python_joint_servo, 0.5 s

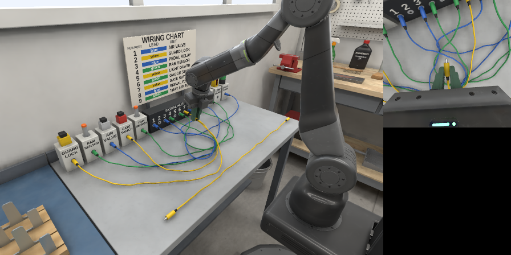R joints -12 29 91 -8 49 31, 569 18 119, 22 -6 -97, -24 -97 0, 11. Torso joints 420. Base. Camera 16 627 556, 59 -63 -51, -72 -69 1
arm.servo_j([-0.208, 0.502, 1.588, -0.139, 0.848, 0.537])
arm.gripper.move(0.011)
torso.move(0.420)
base.move(0.000, 0.000, 0.000)

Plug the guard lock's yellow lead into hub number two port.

arm.servo_j([-0.225, 0.787, 1.259, -0.074, 0.844, 0.275])
arm.gripper.move(0.000)
